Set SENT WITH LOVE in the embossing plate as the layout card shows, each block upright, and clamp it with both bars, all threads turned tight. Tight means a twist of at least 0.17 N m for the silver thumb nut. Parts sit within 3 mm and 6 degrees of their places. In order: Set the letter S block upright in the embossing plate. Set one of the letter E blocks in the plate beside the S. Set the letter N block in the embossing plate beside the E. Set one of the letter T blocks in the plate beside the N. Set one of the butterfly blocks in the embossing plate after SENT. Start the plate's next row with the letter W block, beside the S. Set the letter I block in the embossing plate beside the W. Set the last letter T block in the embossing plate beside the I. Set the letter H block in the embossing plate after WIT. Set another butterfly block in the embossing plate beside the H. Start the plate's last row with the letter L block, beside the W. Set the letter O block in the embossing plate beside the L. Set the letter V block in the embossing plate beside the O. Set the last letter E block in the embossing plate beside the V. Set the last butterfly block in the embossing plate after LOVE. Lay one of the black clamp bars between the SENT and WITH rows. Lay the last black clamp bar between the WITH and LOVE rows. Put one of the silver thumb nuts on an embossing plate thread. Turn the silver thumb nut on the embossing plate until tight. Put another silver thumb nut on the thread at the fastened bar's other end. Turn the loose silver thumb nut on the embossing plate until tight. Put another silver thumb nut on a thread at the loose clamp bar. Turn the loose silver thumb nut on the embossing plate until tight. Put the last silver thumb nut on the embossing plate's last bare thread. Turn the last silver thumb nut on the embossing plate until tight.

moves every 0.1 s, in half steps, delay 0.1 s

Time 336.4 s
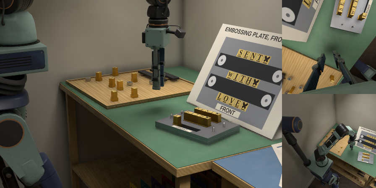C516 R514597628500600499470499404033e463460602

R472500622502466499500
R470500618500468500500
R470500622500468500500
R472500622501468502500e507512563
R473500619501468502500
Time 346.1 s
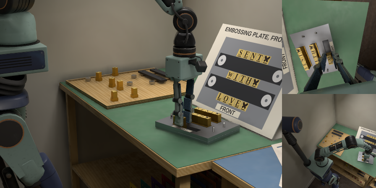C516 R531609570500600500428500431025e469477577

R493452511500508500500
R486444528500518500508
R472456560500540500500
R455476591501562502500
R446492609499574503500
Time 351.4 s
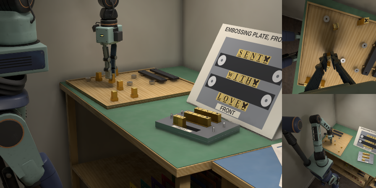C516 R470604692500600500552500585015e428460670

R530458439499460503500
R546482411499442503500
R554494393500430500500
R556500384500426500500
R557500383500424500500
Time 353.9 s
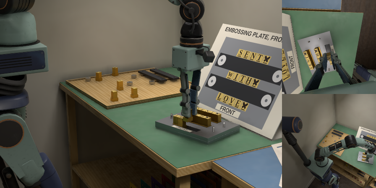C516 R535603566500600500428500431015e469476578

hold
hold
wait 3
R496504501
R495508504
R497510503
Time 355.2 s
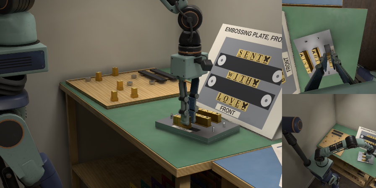C516 R534608567500600500427500431015e470479577

R498504501
hold
hold
R500502500500500500510
R500502500500500500509
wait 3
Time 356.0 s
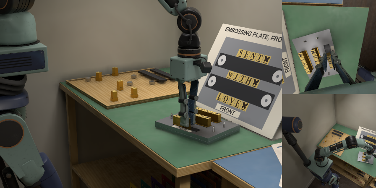C516 R534609567500600500427500431015e471479577

hold
hold
hold
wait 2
R500488500
R499472503
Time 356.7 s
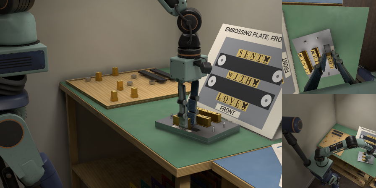C516 R534609567500600500427500431025e471479577

R496452508500502500500
R490442520500506500508
R474454549500514500500
R457474580501520502500e481448555
R448490600501526502500
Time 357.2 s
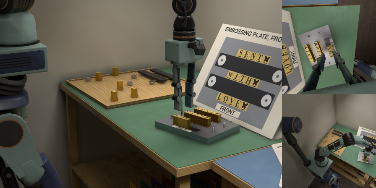C516 R530598575501600500423501437033e466470582

R444496608501528502500
R442498609501530502500
R442500609501530502500
R443500610503530501500
R444500610503528501500
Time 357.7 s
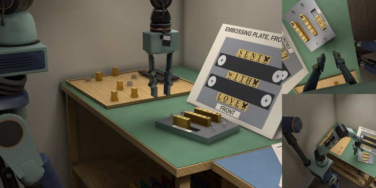C516 R514597604501600501409501460033e461458600

R443500610501528502500
R444500608501528502500
R443500610503530501500
R444498608503530501500
R443500610501530502500
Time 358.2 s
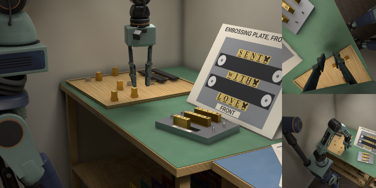C516 R498597634501600502401501486033e455452618

R444500608501530502500
R444500608503530501500
R444500608503528501500
R443500610503528501500
R443500612503530501500e459504571
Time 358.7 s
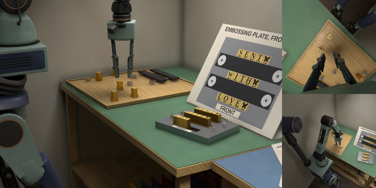C516 R483597664500600503401500514033e447450637

R444500610501530502500e456506570
R444500608501530502500e459508565
R443500610502530499500
R444500610502528499500
R445504605503528501500
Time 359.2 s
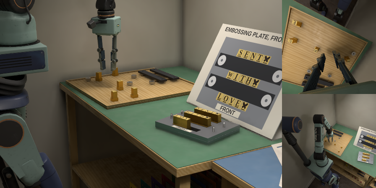C516 R467597694501600503409500541033e435452656

R451510597503526501500
R462516574503520501500
R473518551503514501500
R488516525
R497508510502502499500
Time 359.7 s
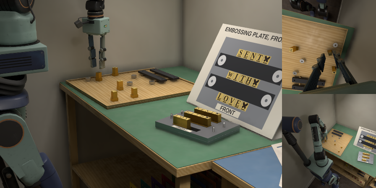C516 R456600714500600504418498557033e426459669

hold
R500500500
hold
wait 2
R500510500
R500522500
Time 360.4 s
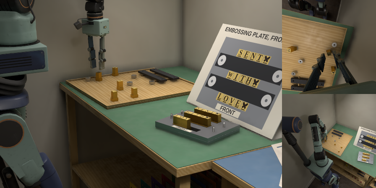C516 R455601715501600504418498558033e426459670

R500534500
R500538500
R500530500
R500520500
R500508500
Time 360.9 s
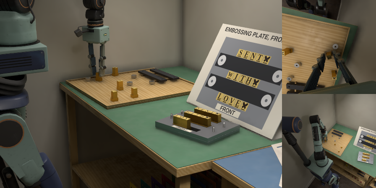C516 R455609715501600504418498558033e429464674

hold
hold
R498500501500500500468
hold
R500500500
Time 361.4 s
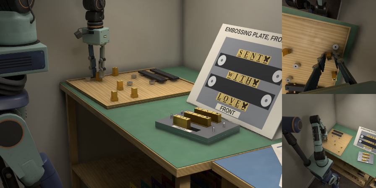C516 R455610715501600505418498558026e429465675

hold
hold
hold
hold
hold
R500488500
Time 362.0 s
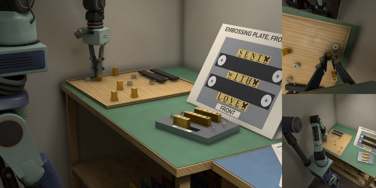C516 R455610715501600504418498558015e429465675

R500472500
R500446500
R502430495
R512434475498494501500
R526454451498486501500
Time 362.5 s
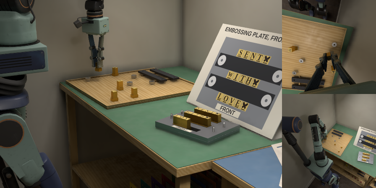C516 R456598714501600505418498557015e426458669

R542476424500480500500
R553492402500476500500
R557500390500472500500
R559500389498472501500
R557500390498472501500
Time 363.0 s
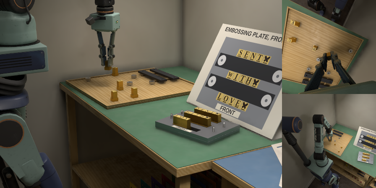C516 R469594690500600505408498538015e433451654

R558498391498472501500
R557500390500470500500
R557500390500470500500e531498443
R559500393499472498500e528500446
R558500391497472499500
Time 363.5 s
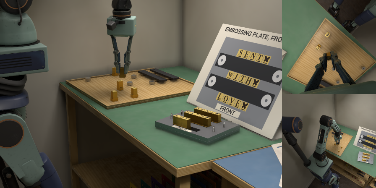C516 R485594660499600505401498512015e444449637

R559500389499470498500
R558500391500472500500
R557500394500472500500
R558500391499472498500
R558498391499470498500
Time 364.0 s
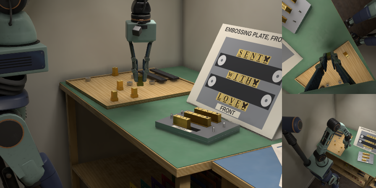C516 R501594631498600504401499485015e453451619

R559498389499470498500
R560500391499472498500
R558502391499472498500
R557500394499472498500e524530445
R560500391499472498500e524536445
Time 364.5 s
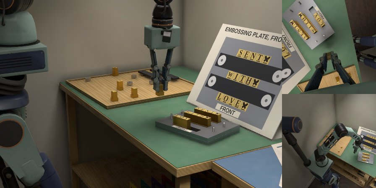C516 R517594600498600503409499459015e460457601

R559500393499472498500e522540442
R558500391499472498500e524544439
R556502397499472498500e523548444
R552508404499474498500e522552448
R539524428499482498500e523552461
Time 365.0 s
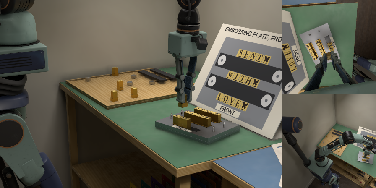C516 R533594571497600503423499437015e467469585

R525540456499490498500e521546474
R513544481499494498500e519534487
R504538494
R500524500
R498512501
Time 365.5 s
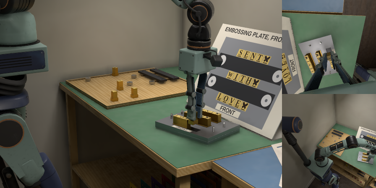C516 R538604563497600503428500431015e472480578

hold
hold
hold
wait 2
R498504501
R497510503
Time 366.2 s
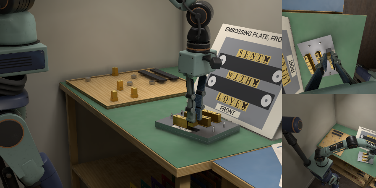C516 R538605563497600503428500431015e472481578

R497512503499500498500
R498510501
R500510500
R498514501
R499514503
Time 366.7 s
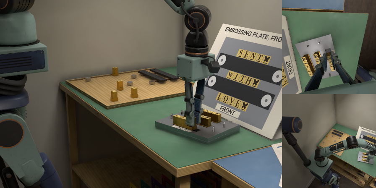C516 R537608563498600503428500431015e473482578

R499508503
R501504502
hold
hold
R501502502500500500510
R501502502500500500509
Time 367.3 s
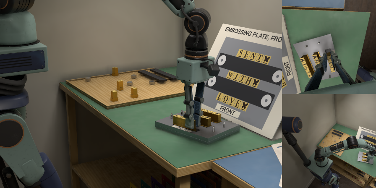C516 R537609563498600502428500431015e473483578

hold
hold
hold
hold
R500486500
R500470500
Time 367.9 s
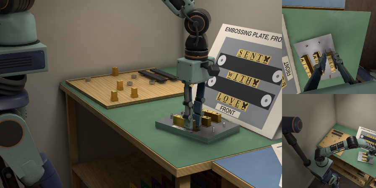C516 R537610564498600502428500431025e474483578

R498448505
R493434515501500502508
R481444544503500501500
R471468577
R461486604505500502500
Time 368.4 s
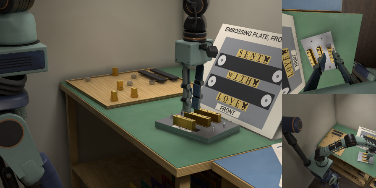C516 R535597568498600503428501431032e469474581

R459496615506498504500
R456500619506498504500
R455500621505500502500
R454498619505500502500
R456498619506498504500
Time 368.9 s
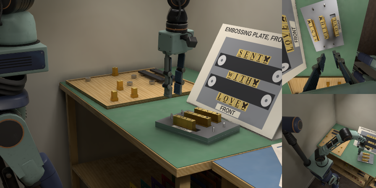C516 R524595599496600507428502431033e464463593

R455500621506498504500
R455500621505500502500
R456500619505500502500
R456500619507498502500e495490553
R456500620507498502500
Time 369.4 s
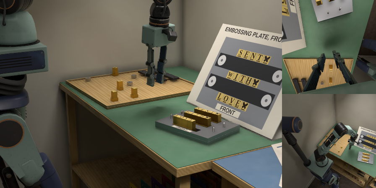C516 R511595631494599511429504430033e462458606

R457500616505498502500
R456500619506500504500
R455500621505500502500
R456500619505498502500
R454498619507498502500
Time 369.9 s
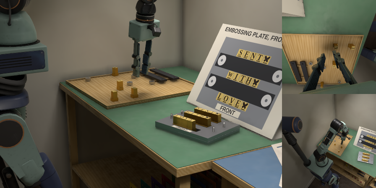C516 R499595664492598516429505430033e461457621

R456500620507500502500
R456500620505500502500
R455500621505498502500
R456500620507498502500
R457500616507500502500e488518563
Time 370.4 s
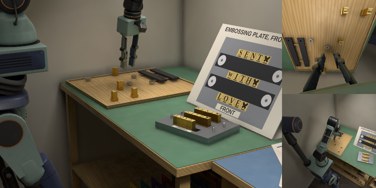C516 R486595697489597520430507429033e460460637

R456500620507500502500
R458504618506498500500
R460508607504498501500
R468516587504500501500
R478522558504500501500
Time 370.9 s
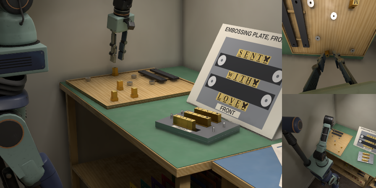C516 R474596728487596524431509428033e457467655

R491516529
R497508510
R501504502
hold
hold
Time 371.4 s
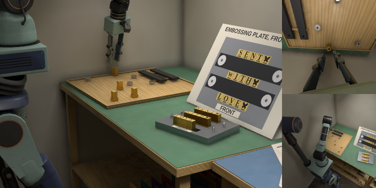C516 R471600737487596526431510429033e457471660

hold
hold
R501512497
R501524496
R501538496
R500542500
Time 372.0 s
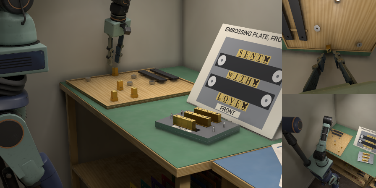C516 R471602736487596526431510429033e458472661

R500534500
R500522500
R500510500
R500504500
hold
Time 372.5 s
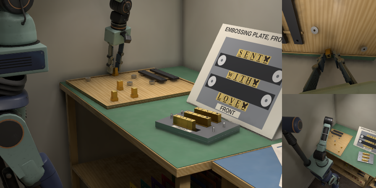C516 R471610736487596526431510429033e460477663

R499500498500500500468
hold
R500500500
hold
hold
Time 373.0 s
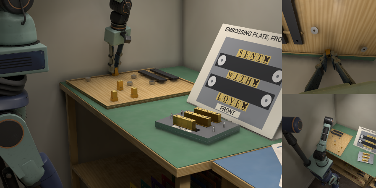C516 R471610736487596526431510429016e460477663

hold
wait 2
R500488500
R500470500
R500442500
R502424495500502500500
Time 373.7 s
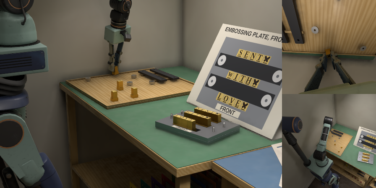C516 R471607736487596526431510429015e459475662

R510430473497512503500
R520452447491526505500
R533478417487542506500
R542492395485554507500
R546498381485560507500e485468467
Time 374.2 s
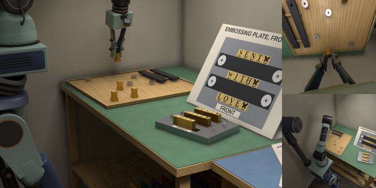C516 R476593725489597523418505443015e454463653

R548500380484560508500e485472474
R546500381485560505500
R547500378485562505500
R546498381486560503500
R546500381486562503500
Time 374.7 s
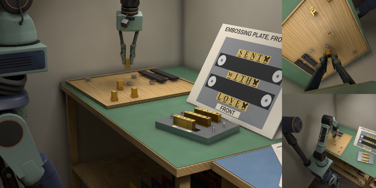C516 R489592693495599516400495496015e451456644

R546500381487562500500
R547500383487560500500
R548500380489562498500
R547500383490562497500
R547500378490562497500
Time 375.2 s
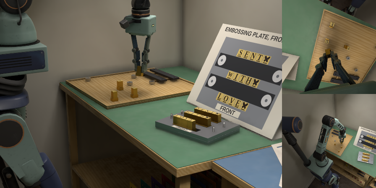C516 R502593660500600507415497552015e451453638

R545500379490562497500e512506492
R546500381492562494500e515508493
R547498383493562492500e518510490
R548498380492562490500
R547500383493560492500
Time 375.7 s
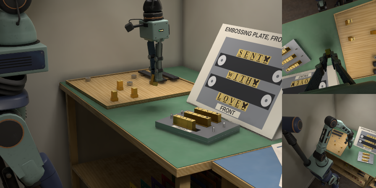C516 R515592627506600499459504591015e455455634

R546500381494562489500
R545500379496560489500
R546498381497560486500
R547500383497560486500
R547500383497560486500
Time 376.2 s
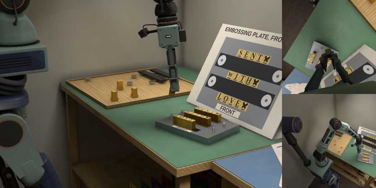C516 R527592595512599490517508598015e463461628

R547500383499560484500
R544502386499556484500
R539508398499550484500e535540473
R527526432500536487500e533542480
R516544461499522492500
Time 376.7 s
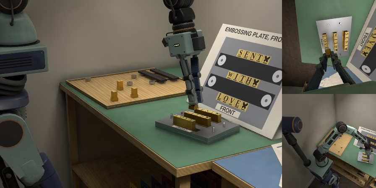C516 R540594564517597482565503576015e474471619

R507548483
R503542497499502498500
R500526500
R500512500
R499504503
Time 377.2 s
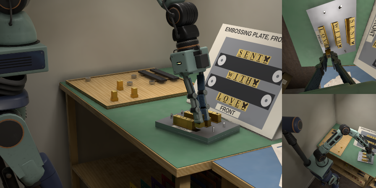C516 R542604558519596480573500569015e479479616

hold
hold
hold
hold
R491502511
R484506520
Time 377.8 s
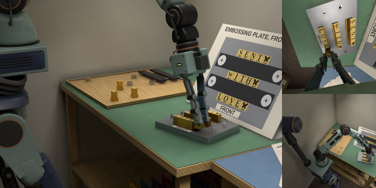C516 R542605559519596480573500569015e480479616

R487506517
R494504506
R498506501
R498510501
R499514503
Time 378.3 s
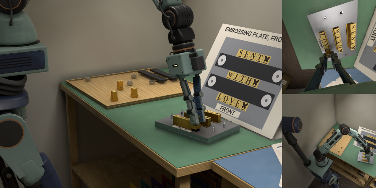C516 R540606561519596480573500569015e479478617

R499514503
R499514503
R499512503
hold
hold
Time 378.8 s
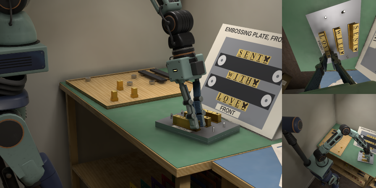C516 R540610561519596480573500569015e480480616

hold
R499500503502500499510
R499500503502500499509
hold
hold
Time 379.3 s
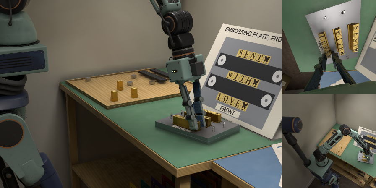C516 R539610562519596480572500569025e480480616

hold
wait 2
R500488500
R500474500
R498452507499496503500
R497442522499488504514
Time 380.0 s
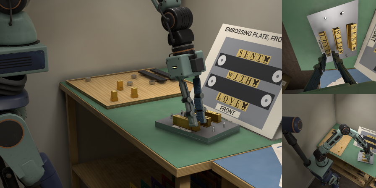C516 R539606562519596480572500569025e479478616

R495450554496470508500
R489472586494452513500
R487490612493438517500
R486498621493432517500
R485500623493430517500
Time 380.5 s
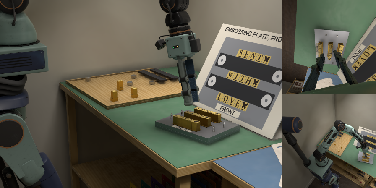C516 R537597582517597483539509592039e471469626

R484502626496430518500
R485500623495430516500
R483500624497430516500e478492541
R482500622499430515500
R486502625499428515500
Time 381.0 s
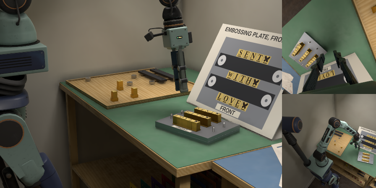C516 R532597616512598487472516595039e465465637

R485502623498430513500
R484500622499430511500
R485500623499430511500
R484500622500430513500
R485502623502430512500
